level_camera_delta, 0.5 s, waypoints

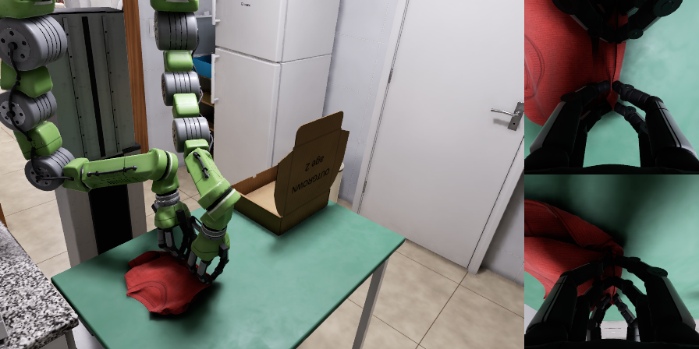R -168 714 829, 23 95 -21, 68 0 73, 2, tips 17 -7 146, 18 11 146, -18 6 148, -18 -4 147. L -93 715 759, -13 98 11, 68 0 73, 0, tips 19 7 147, 18 -9 148, -18 -6 147, -18 11 146. Base. Camera 747, 4 48 88, 100 -7 0

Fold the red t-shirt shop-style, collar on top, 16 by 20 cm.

R501499501500500500498t501494499i500501499m500502497r500495497 L500499502500500499500t500505499i500499497m500496498r500501498 B500500500
